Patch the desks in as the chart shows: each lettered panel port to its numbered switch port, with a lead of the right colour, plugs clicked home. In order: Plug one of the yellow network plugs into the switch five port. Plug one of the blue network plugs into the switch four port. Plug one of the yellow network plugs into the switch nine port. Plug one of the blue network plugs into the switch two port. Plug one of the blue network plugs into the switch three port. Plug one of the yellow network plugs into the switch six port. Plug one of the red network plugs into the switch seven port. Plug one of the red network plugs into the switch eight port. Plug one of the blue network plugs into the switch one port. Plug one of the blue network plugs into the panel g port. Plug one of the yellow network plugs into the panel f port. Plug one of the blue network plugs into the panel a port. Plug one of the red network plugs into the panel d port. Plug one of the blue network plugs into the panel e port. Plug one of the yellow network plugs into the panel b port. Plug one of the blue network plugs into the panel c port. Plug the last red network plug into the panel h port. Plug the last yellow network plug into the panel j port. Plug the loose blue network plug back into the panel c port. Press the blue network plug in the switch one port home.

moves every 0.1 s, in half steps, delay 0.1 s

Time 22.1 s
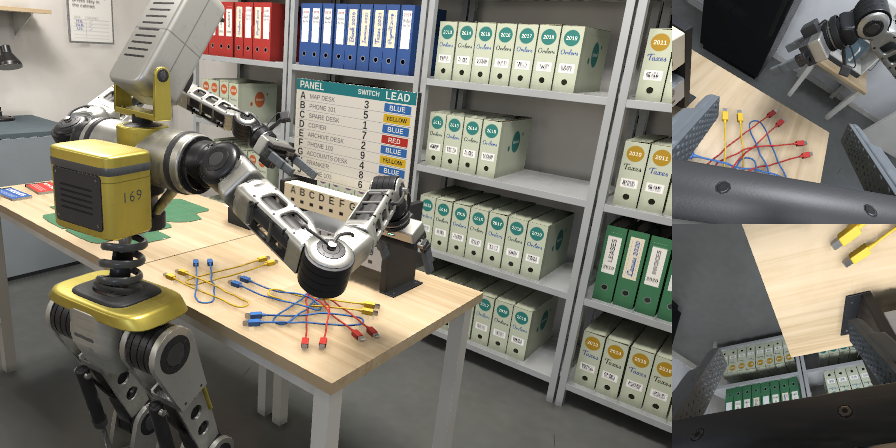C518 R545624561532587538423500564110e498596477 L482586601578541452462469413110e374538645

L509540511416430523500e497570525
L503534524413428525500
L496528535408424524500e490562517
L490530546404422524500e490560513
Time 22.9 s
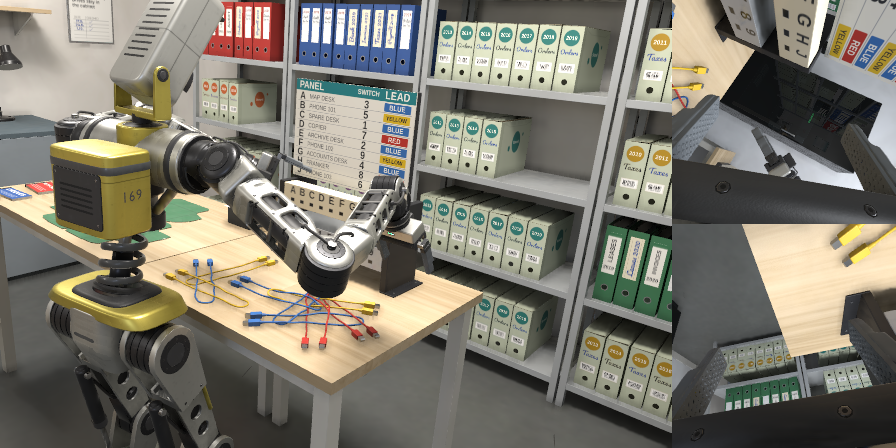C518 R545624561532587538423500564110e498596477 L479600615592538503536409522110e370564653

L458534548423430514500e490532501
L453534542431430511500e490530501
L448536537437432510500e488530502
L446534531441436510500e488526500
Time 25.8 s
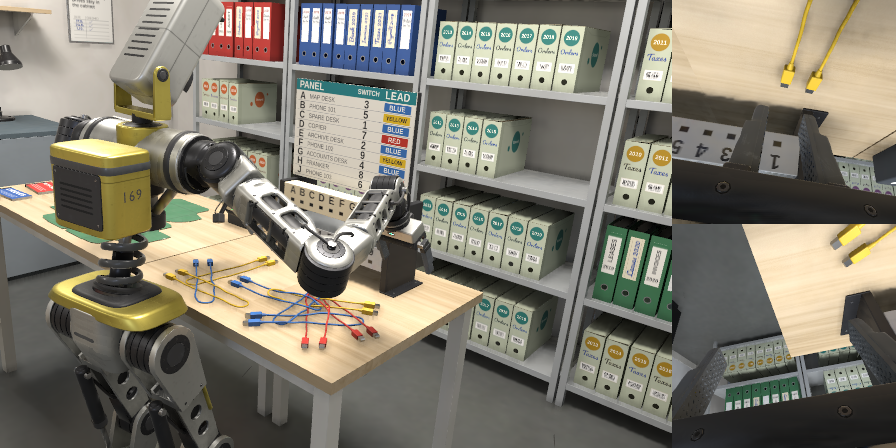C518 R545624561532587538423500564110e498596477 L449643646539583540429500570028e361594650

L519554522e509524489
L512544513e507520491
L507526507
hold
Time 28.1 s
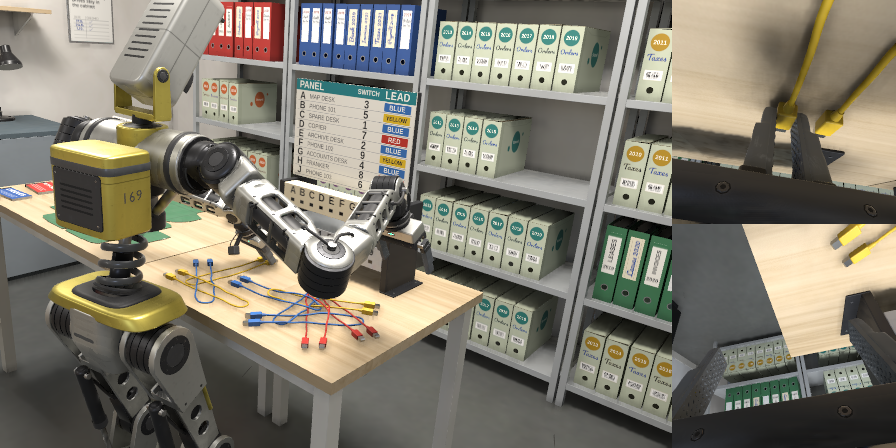C518 R545624561532587538423500564110e498596477 L457664655541582540429500571014e366603646

L476426499500496500500e478466519
L455440530500490500500e460468519
L436464565500482500500e442472518
L423484589500476500500e433478513
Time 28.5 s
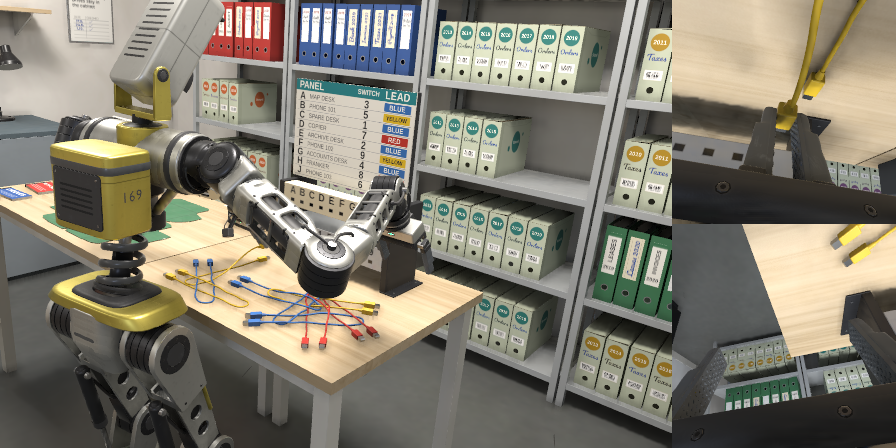C518 R545624561532587538423500564110e498596477 L451651656539582542427500568014e360597649

L418494597500474500500
L418496601500476500500
L422500597500476500500
L437508579500480500500
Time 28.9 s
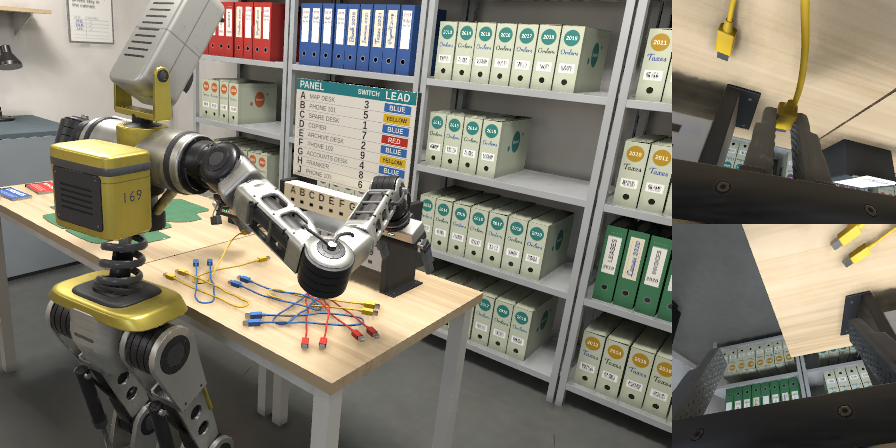C518 R545624561532587538423500564110e498596477 L434648675531582548416500554014e345593651

L455516558500486502500e478494499
L476524535500492502500e494500499
L491530521e502508498
L500536512500498500500e510514497
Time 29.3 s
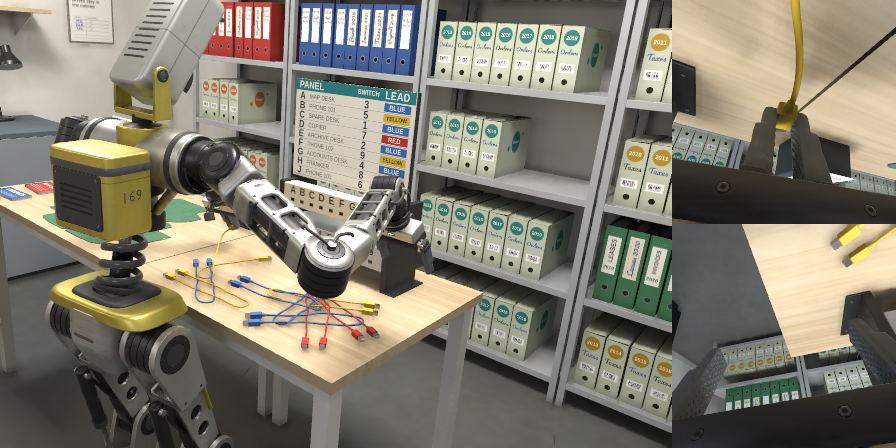C518 R545624561532587538423500564110e498596477 L424651689525582551410500544014e340592651

L503536510
L505536507
L505536505
L503534506
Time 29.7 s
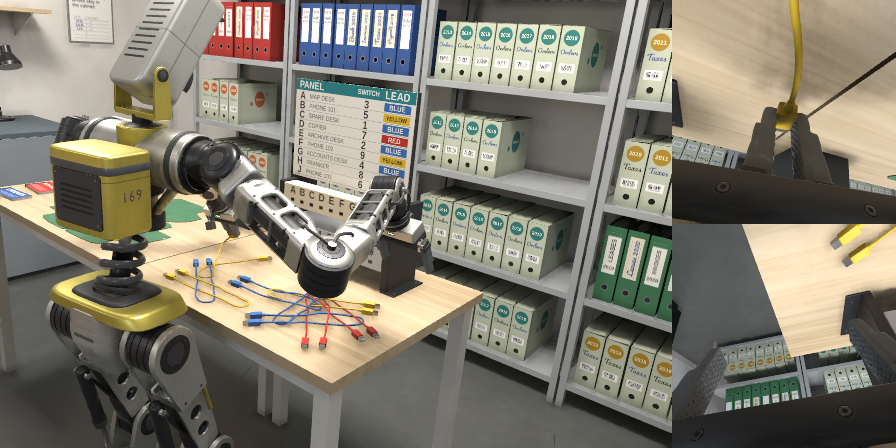C518 R545624561532587538423500564110e498596477 L424659691525582551410500544014e342595650

L503532506
L502520504
hold
hold
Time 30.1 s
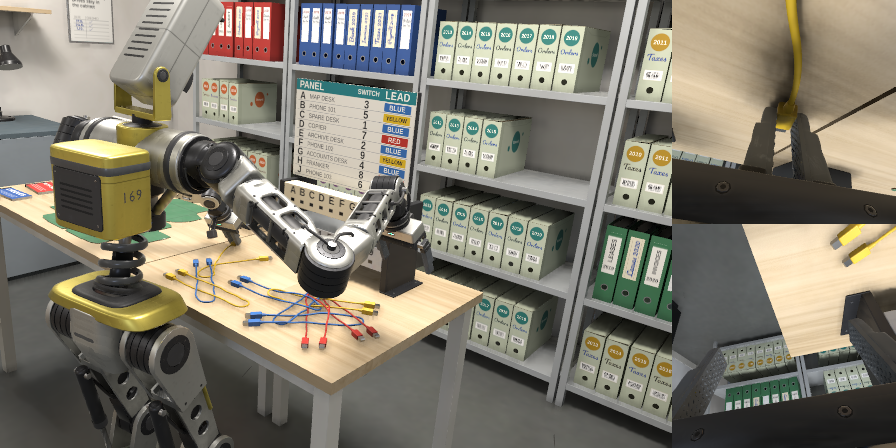C518 R545624561532587538423500564110e498596477 L425665692525582551410500544014e344598649

hold
hold
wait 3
L498500500500500500511
hold
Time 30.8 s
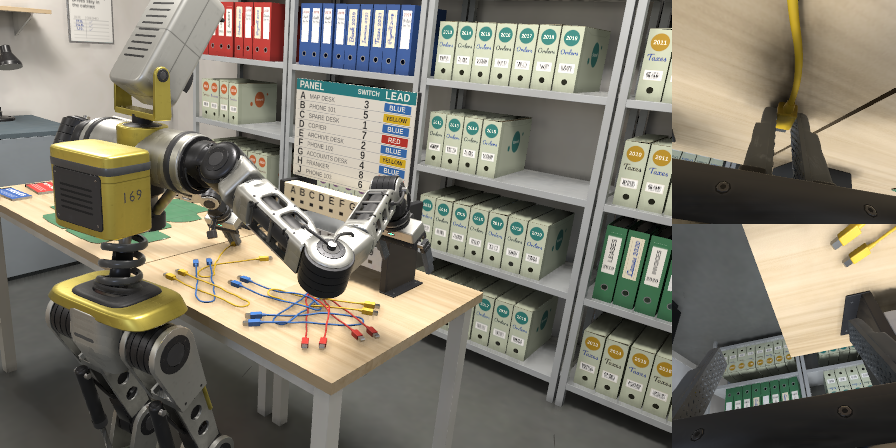C518 R545624561532587538423500564110e498596477 L425665692525582551410500544014e344598649

L500500500
hold
L500496498
L495482491
L494464485
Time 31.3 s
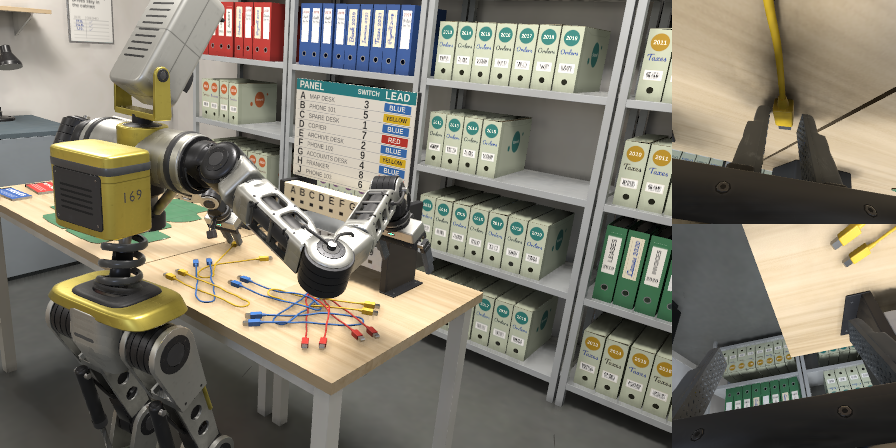C518 R545624561532587538423500564110e498596477 L425665692525582551410500544025e344598649

L495448480500502500500
L504440471500512500503e479468509
L530446448500536500500e485470508
L557462426500558500500e497478506
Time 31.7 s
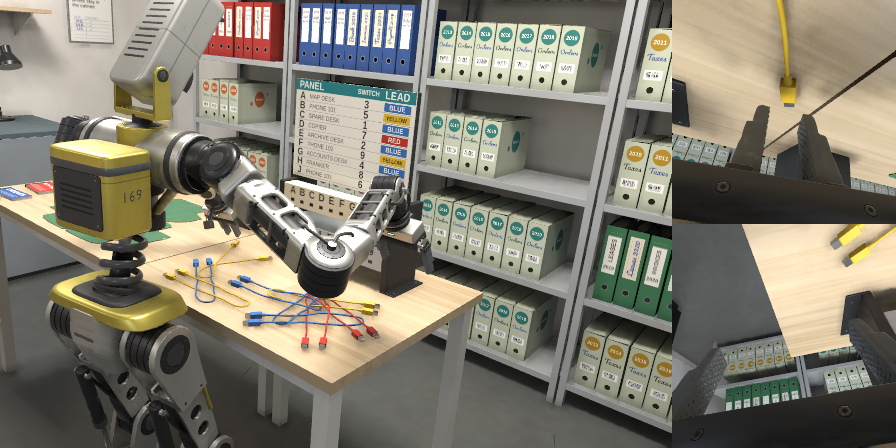C518 R545624561532587538423500564110e498596477 L424655687527582551412500547028e340594650

L577480411500574500500e513486506
L581496407500578500500e525490507
L570508420500568500500e531494506
L555520441500552500500
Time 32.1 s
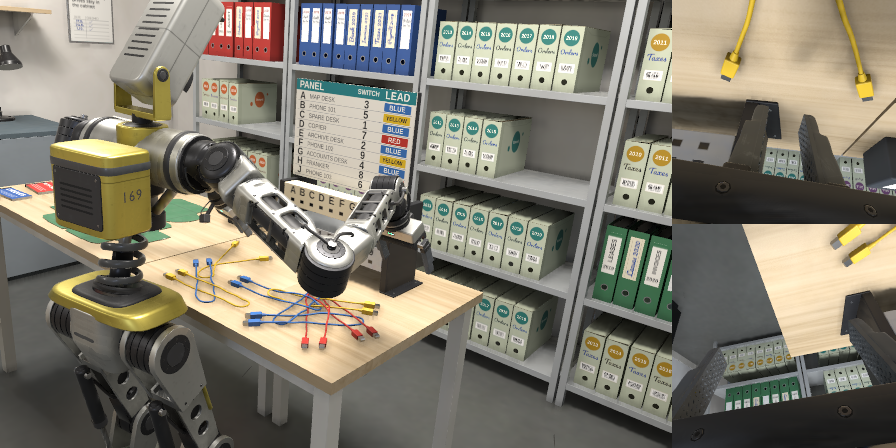C518 R545624561532587538423500564110e498596477 L439650670547582532444500583028e342590651

L536530469500530498500
L521532487500512498500
L506522497500504500500
hold
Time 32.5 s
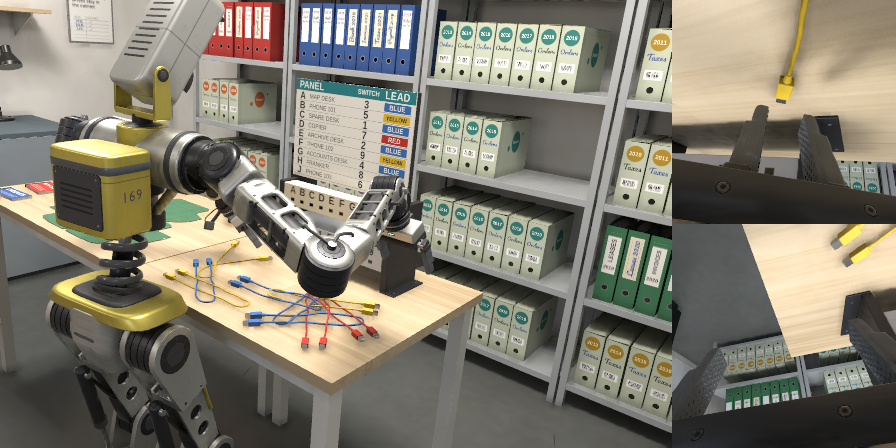C518 R545624561532587538423500564110e498596477 L447655662554582519467500594028e347592651

hold
L508512503498498500500
L517526506498496500500
L519534506500496500500
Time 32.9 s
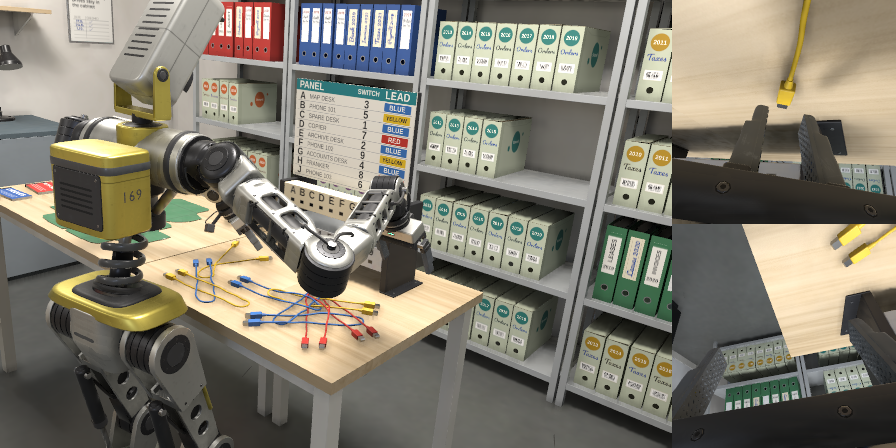C518 R545624561532587538423500564110e498596477 L448657662554582519468500595028e348593651

L517534506
L512528502
L506520503
L502512500
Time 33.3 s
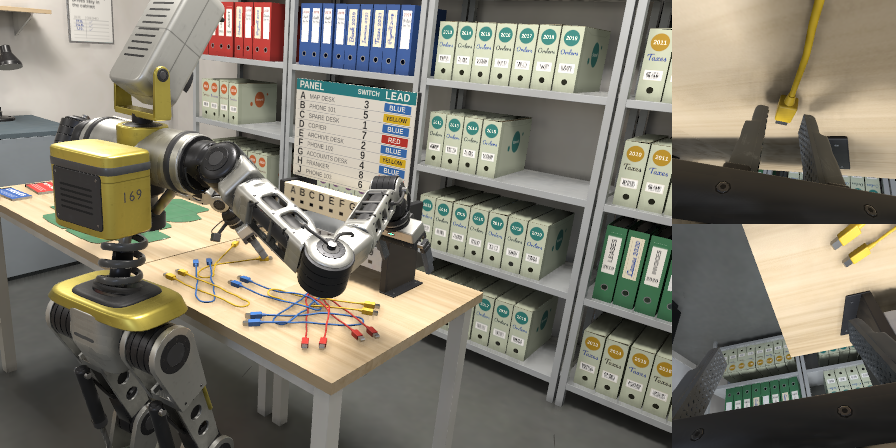C518 R545624561532587538423500564110e498596477 L451664663554582520466500594028e353597650

hold
hold
hold
L500500502500498500471
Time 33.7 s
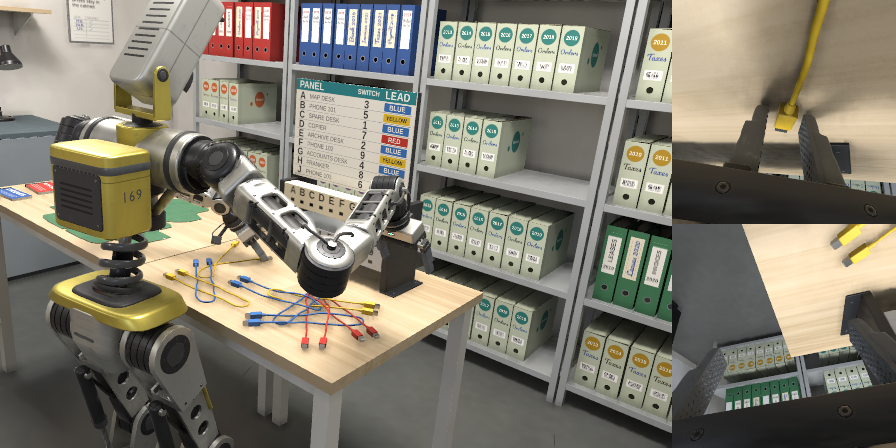C518 R545624561532587538423500564110e498596477 L452666663554582520466500594028e354598649

hold
L500500500500500500500
hold
hold
hold
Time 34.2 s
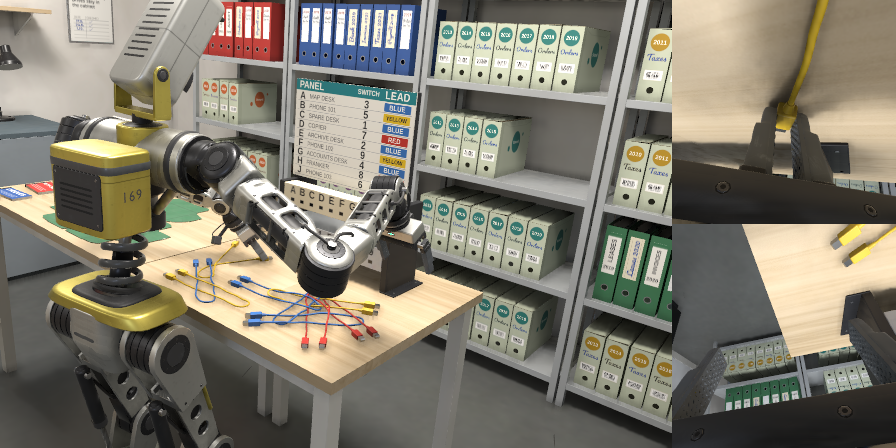C518 R545624561532587538423500564110e498596477 L452666663554582520465500594014e354598649

L496490499
L490476497
L485456496
L485440492e477466513
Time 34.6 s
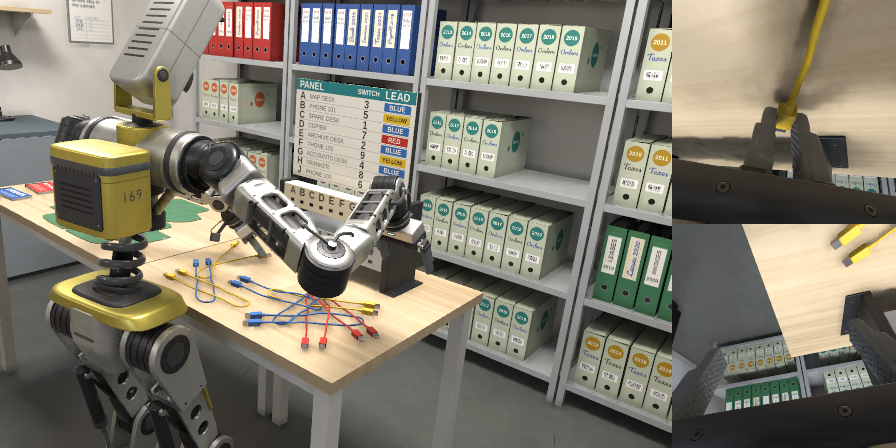C518 R545624561532587538423500564110e498596477 L450662663554582520465500594014e352597650

L500432482500494500500e496466513
L526440466500486500500
L554454449500478500500
L575472440500472500500
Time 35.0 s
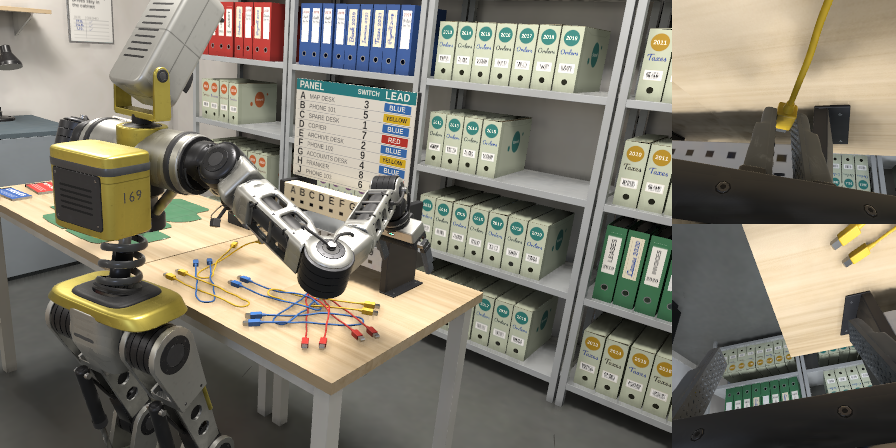C518 R545624561532587538423500564110e498596477 L452649658553582524459500591014e351591652

L584482435500468500500
L588486434500466500500e621512466
L586486435500466500500
L584484435500468500500
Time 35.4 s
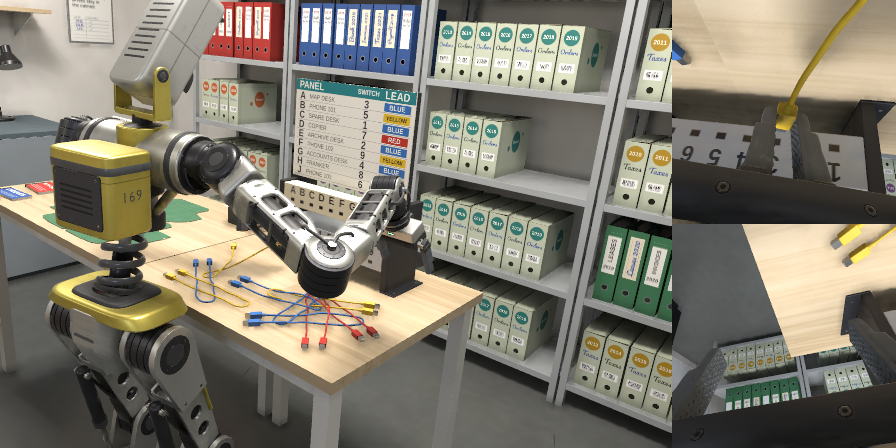C518 R545624561532587538423500564110e498596477 L470645644545582535439500579014e373594647

L576490448500472500500
L567498469500480500500
L556506493500486500500
L544512511500492500500
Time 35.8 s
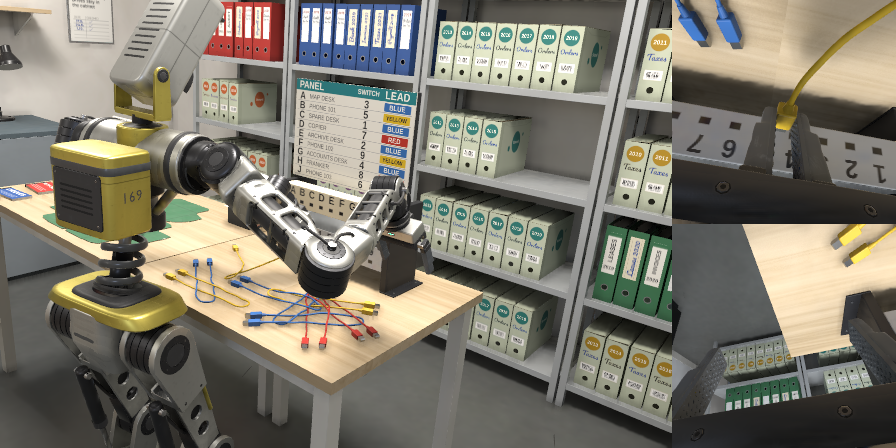C518 R545624561532587538423500564110e498596477 L486644635538582543425500566014e395595635

L535516522
L527516525500500498500
L519510520
L509504509e506492497
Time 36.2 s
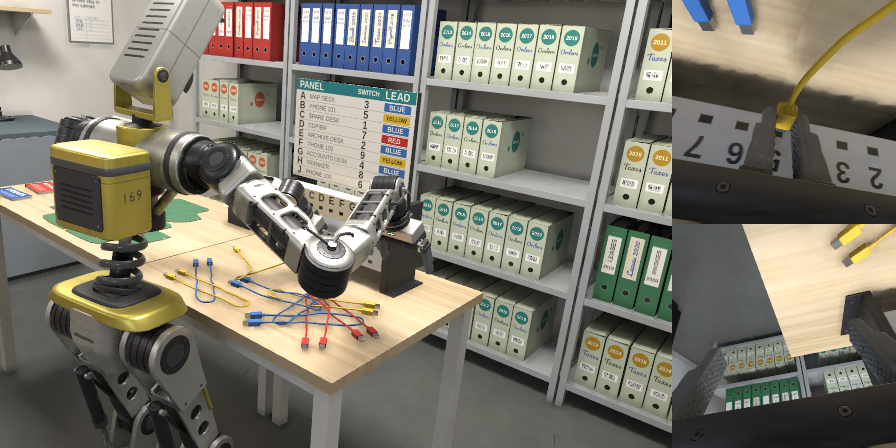C518 R545624561532587538423500564110e498596477 L493647639537582544423500564014e402595629

hold
hold
hold
L503502508
L508502513502500500500
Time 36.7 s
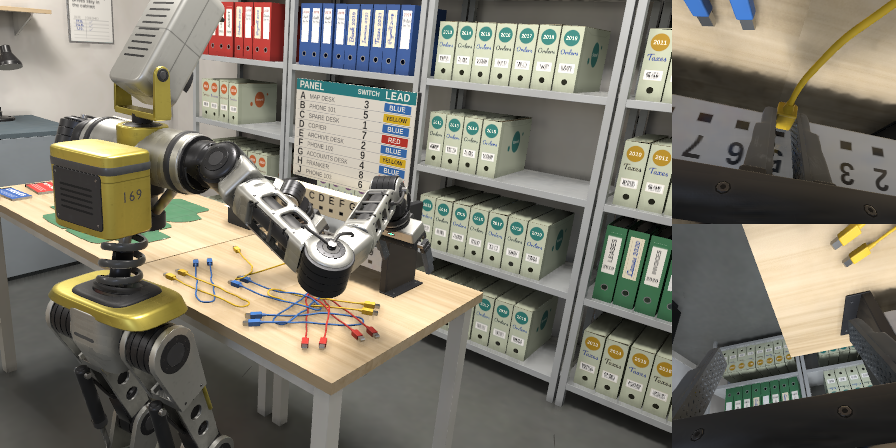C518 R545624561532587538423500564110e498596477 L494647640537582544424500565014e403594629

L512502515
L514500514
L514498514
L512500517
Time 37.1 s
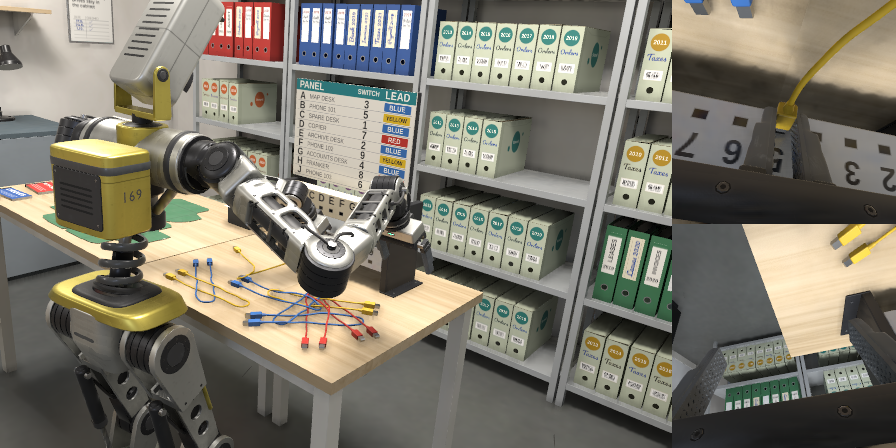C518 R545624561532587538423500564110e498596477 L496647643537581544424500565015e404594627

L515500520
L515500522
L515500520
hold
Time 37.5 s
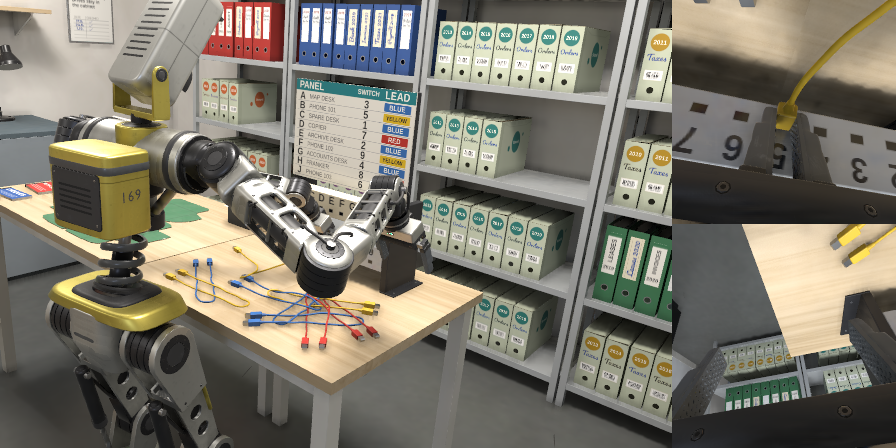C518 R544624561532586538423500564110e498596477 L498647645536582544424500565014e406593625

L503500508
L498500502
L498500500
L498500500
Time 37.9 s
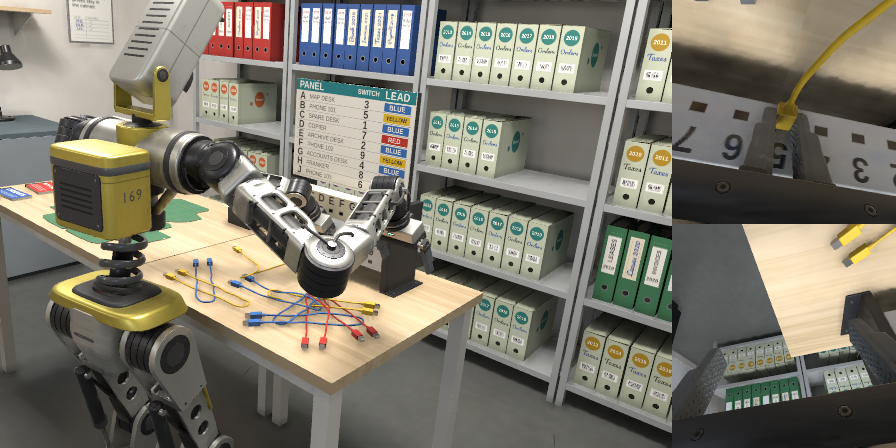C518 R545624561532587538423500564110e498596477 L498647645537582544424500565014e406593626

hold
L498500500
L498500500500498500511
hold
L500500500500500500500
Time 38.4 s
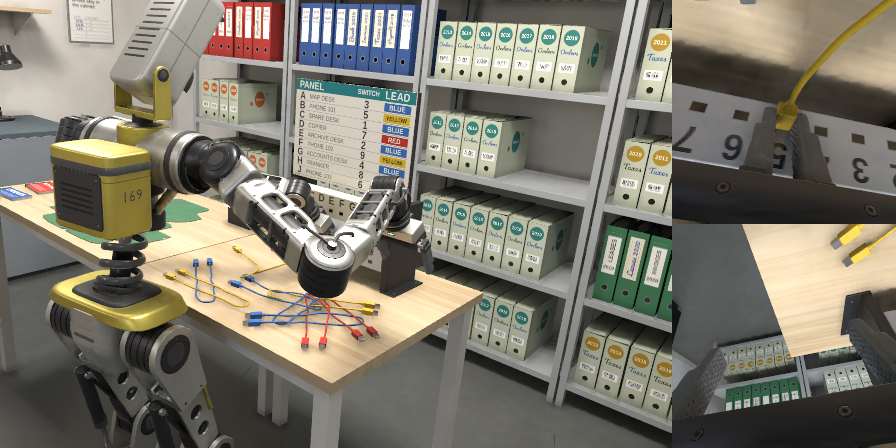C518 R545624561532587538423500564110e498596477 L498647645537581544423500564025e406594626

hold
R498500502500500500460 L498498498
R488504514500498500460 L493484491
R477508523500498500460 L488470487
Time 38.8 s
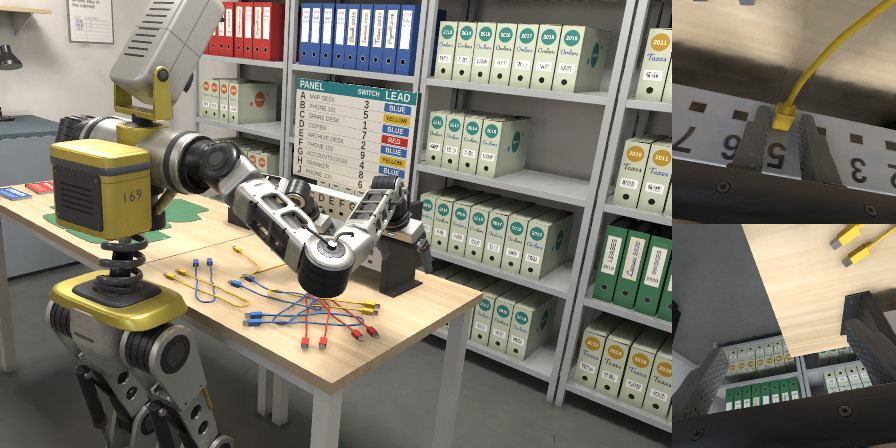C518 R544624561532587538423500564090e498596477 L497647644537582544423500564025e405594626

R482506518500498500460e503512508 L493476491
R493502507502498500464e496530513
Re490540515
R502500500500500500500e490540519
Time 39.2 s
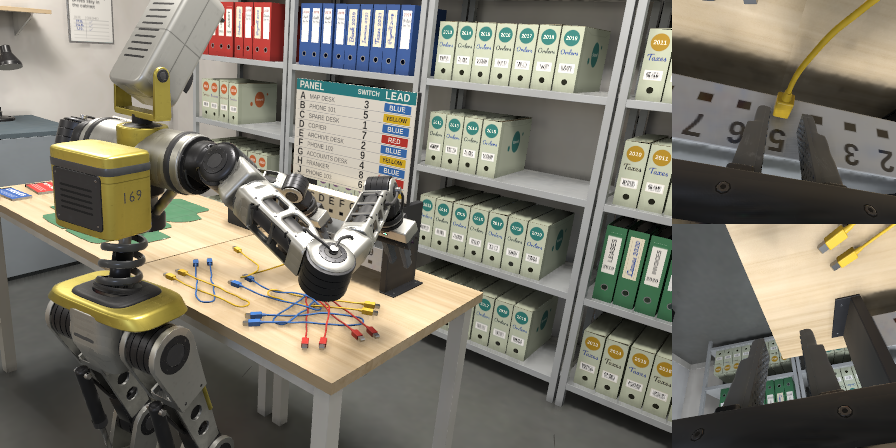C518 R541625564532586540422500563030e498598478 L496643643537581544423500564025e404593629

R500500500e491540521 L500500498500500500503
R482508518500498500500e497530521 L487488496
R452518550502494498500 L466468490
R431522575502490498500 L436462500498500500500e449486555
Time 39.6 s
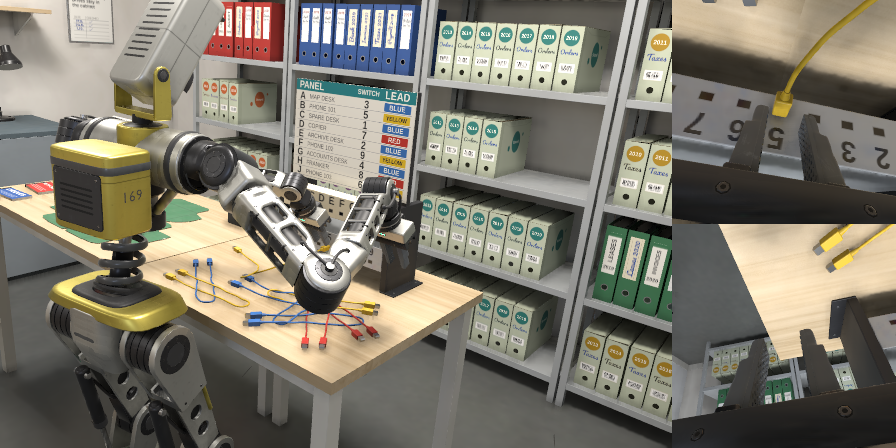C518 R539627567531586540422500562030e497606483 L494641642537581544423500564028e403592629

R420526585504488498500 L407476516
R418526587504488498500 L389486528498500502500
R416528587504486498500e530512561 L381490529
R418528587504486499500e516540577 L379488530498500502500
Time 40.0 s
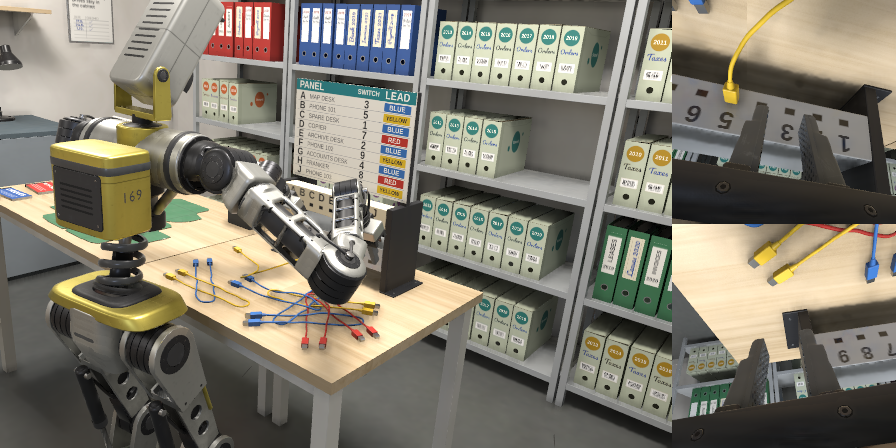C518 R522632585530585544417501555030e503604489 L474636645537582544424500565028e388591642

R417528589506488499500 L379488530496500502500
R417528589506488499500 L379488532e385490531
R416530587504486499500 L379490530499500504500e382482523
R429536578504488499500 L379490530499500504500
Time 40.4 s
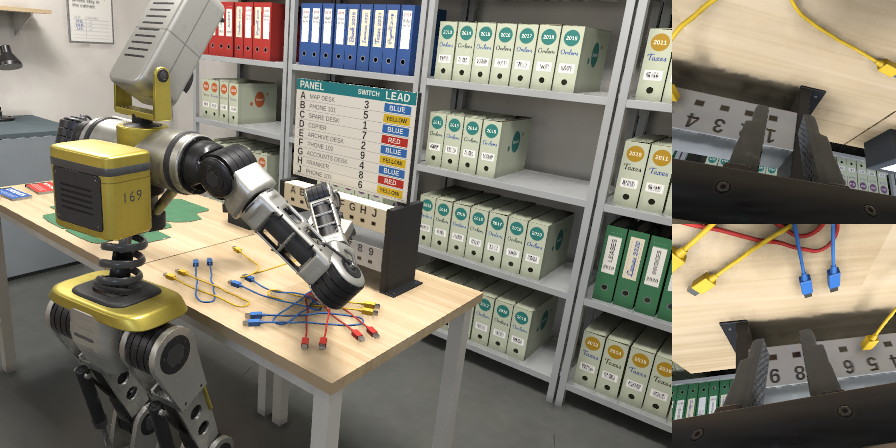C518 R505638604526583549412500547030e504615507 L448633651536583542424500565028e363591651

R449542561502492500500 L381490529
R469550544502494500500 L381488529496498502500
R484554530 L379488530
R495554521 L379488530498500502500
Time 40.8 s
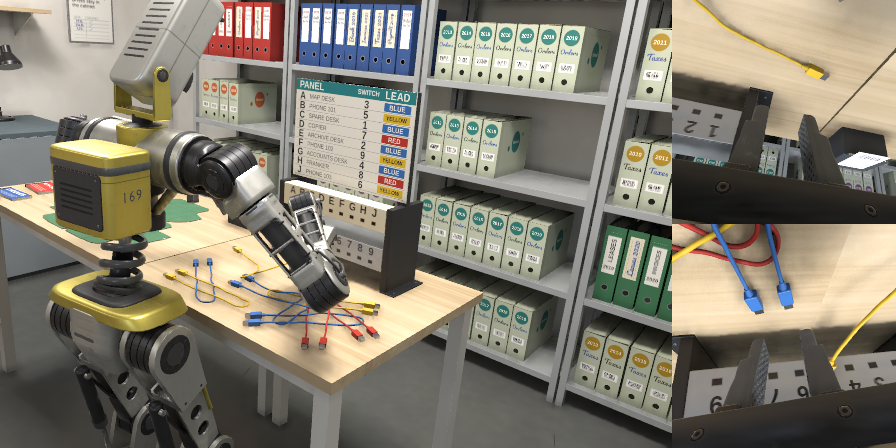C518 R495648616524582552409500542030e498624520 L423631657535584541423500564028e337587652

R500546514 L379488530498500502500e373456452
R501532506 L381488529496500502500
R502514502 L383488529
R502504500 L381488529498500502500
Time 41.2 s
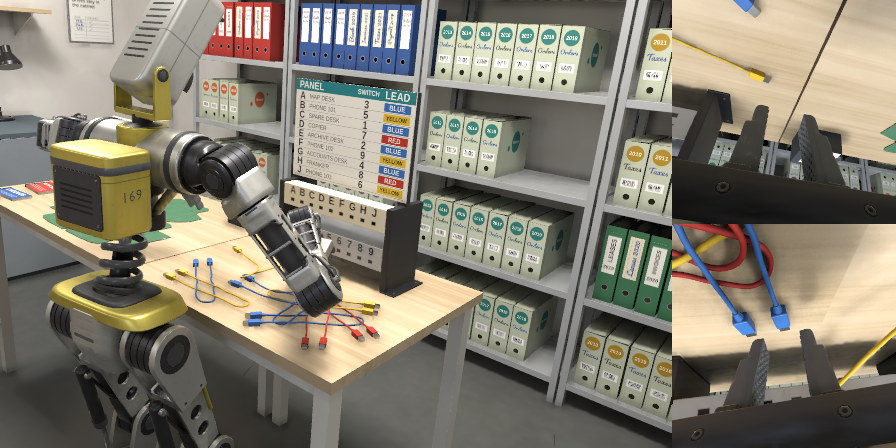C518 R495656618524582552409500542030e495627521 L397628664534585540424500564028e310579641

L381488529498500502500
L385488529498500502500
L389488528
L408490524
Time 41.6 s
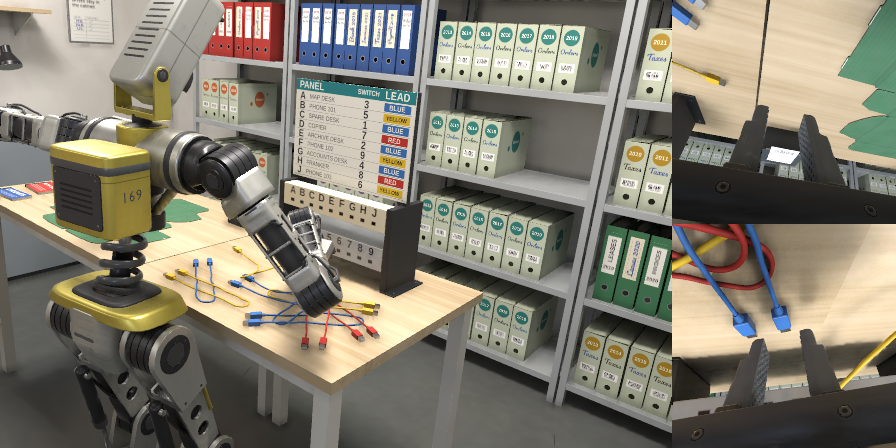C518 R495657619524582552409500542030e495627520 L372625670533586539424500565028e290570622

L434494517498500502500
L463496511
R500500500 L486498504
L496500501
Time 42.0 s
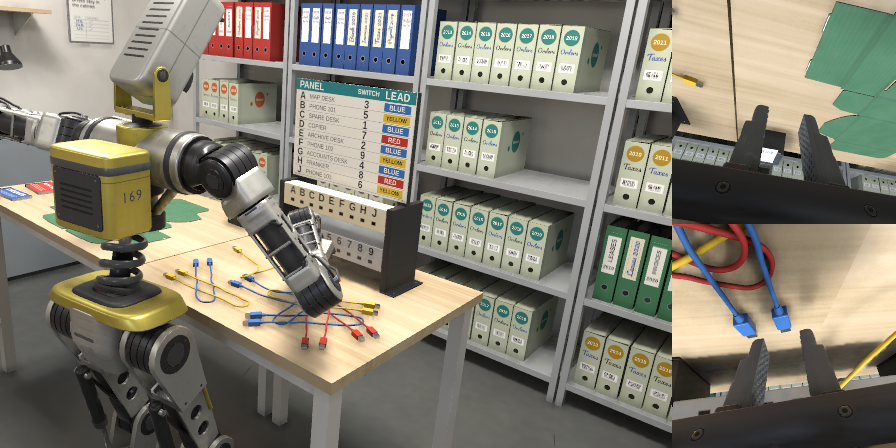C518 R495657618524582552409500542030e495627520 L360624673532587538424500565028e284565611

hold
hold
R503508506
R505520511
R508528517
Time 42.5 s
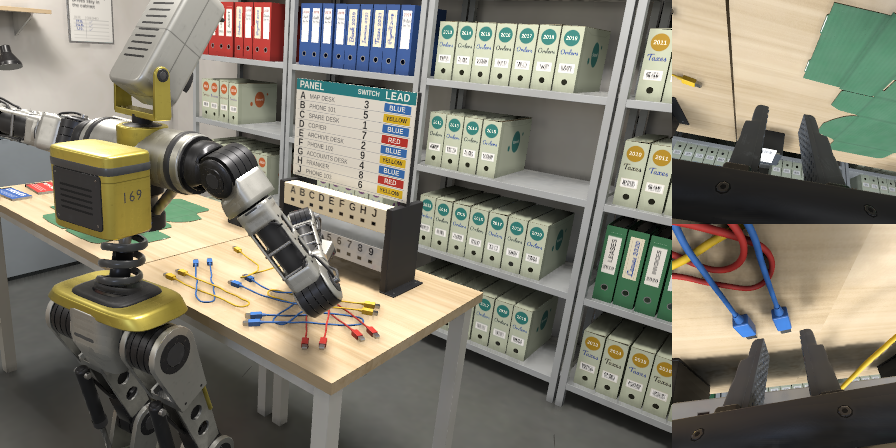C518 R495658619524582552409500542030e495627521 L360624673532587538424500564028e284565611

R508532517
R508530513500502500500
R505526507
R502516504
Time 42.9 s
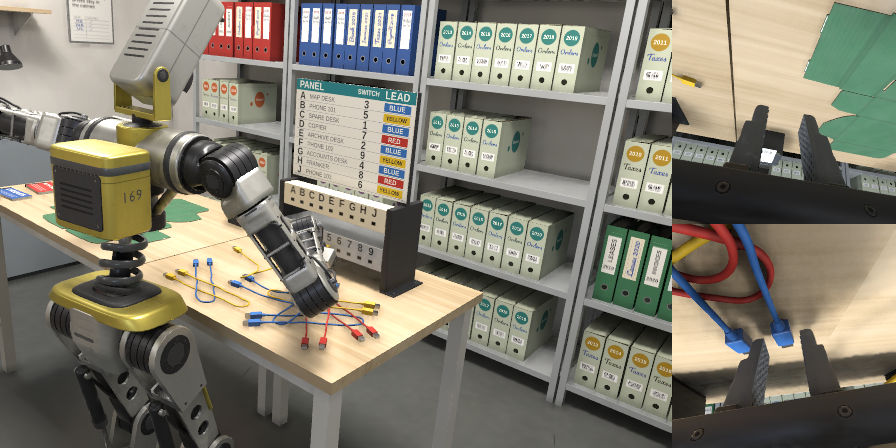C518 R497664622524582552410500543030e493628523 L360624673532587538424500564028e284565611

R500506500500500500471
hold
R500500500
hold
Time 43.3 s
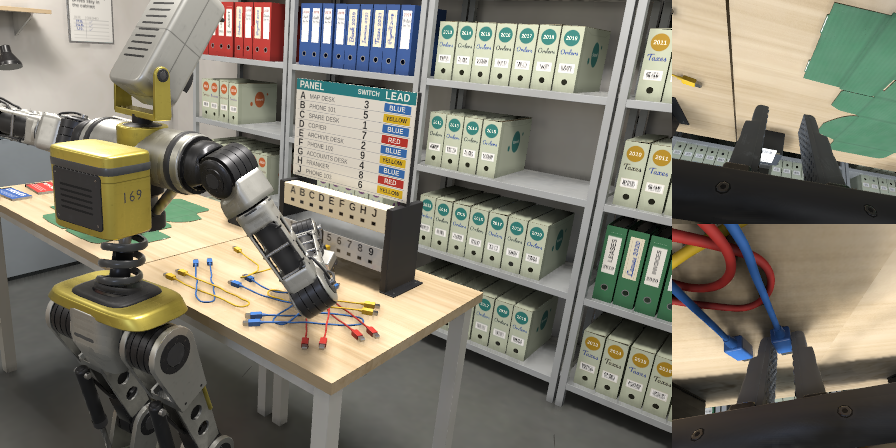C518 R497665623524582552410500543015e492629523 L360624673532587538424500565028e284565611

hold
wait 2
R498490496
R495474489
R492452483
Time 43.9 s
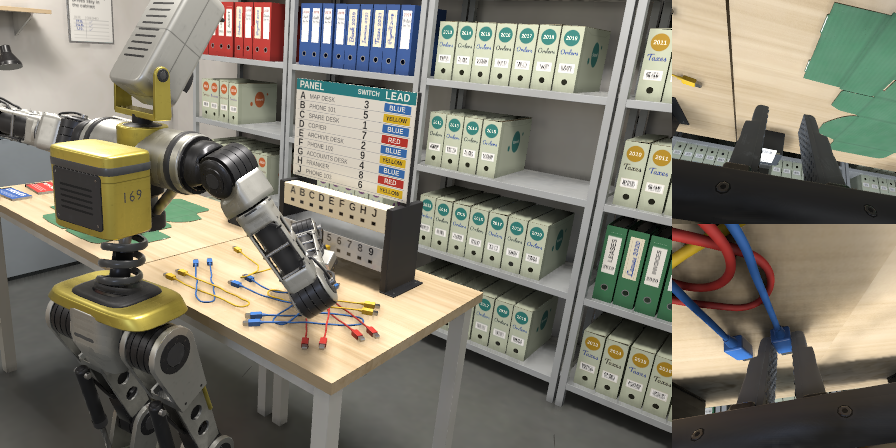C518 R497665622524582552410500543015e492629523 L360624673532587538424500565028e284565611

R492432483
R495422480
R499420476500502500500
R519430461500512500500
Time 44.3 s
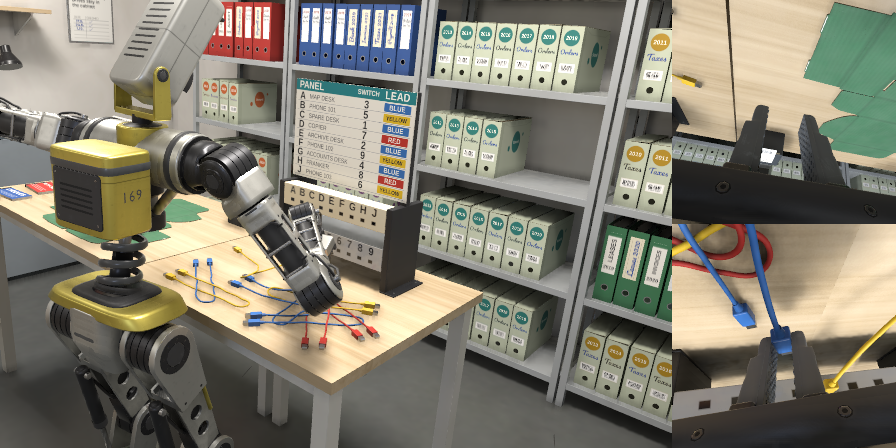C518 R495652619524582552410500543015e495626522 L360624673532587538424500565028e284565611

R549448441500526500500
R573470424500534500500
R584484417500538500500
R588496414498542500500
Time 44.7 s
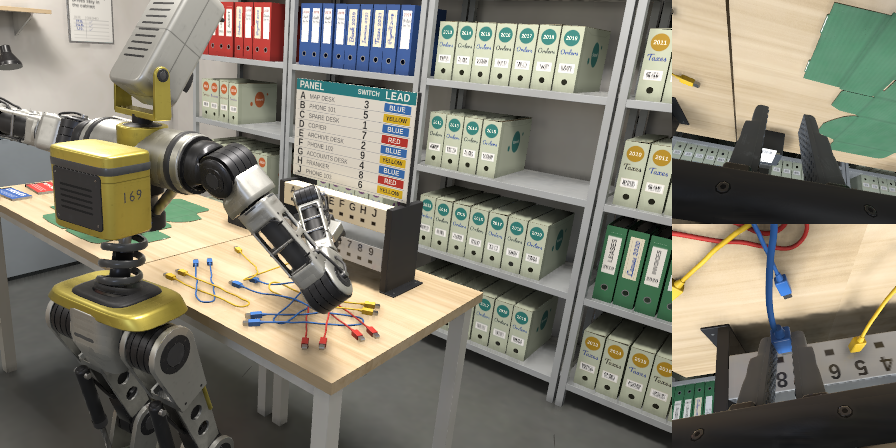C518 R504640607532582548417499556015e500622515 L360624673532587538424500565028e284565611

R590506412498542498500e507466429
R590516412500542498500
R586524414500540498500
R580530419500538500500
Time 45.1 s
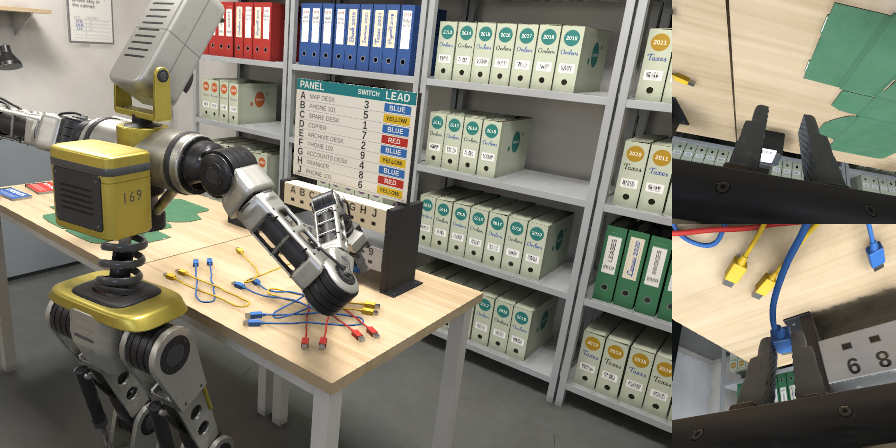C518 R523641588545582536438500579015e501615499 L360624673532587538424500565028e284565611

R573534426498536500500
R557534442498528498500
R538534465500516498500
R524532483500508500500
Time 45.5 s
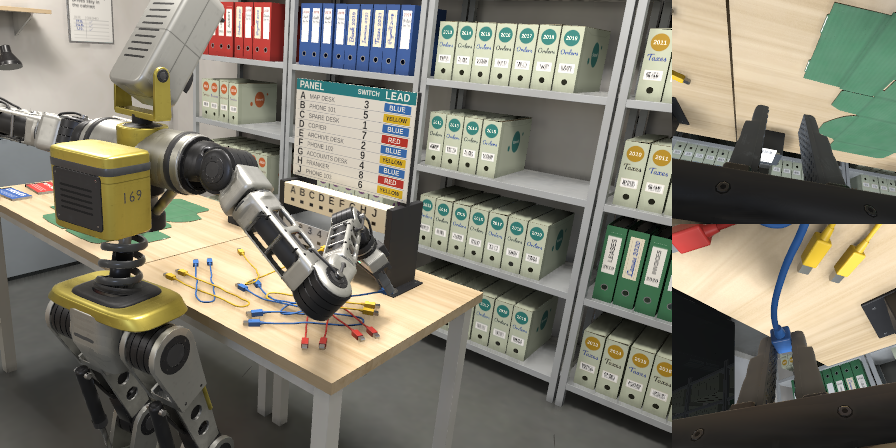C518 R538648573552582523460500592015e497613490 L360624673532587538424500565028e284565611

R515534494500504500500
R510534501
R508534503
R506534503
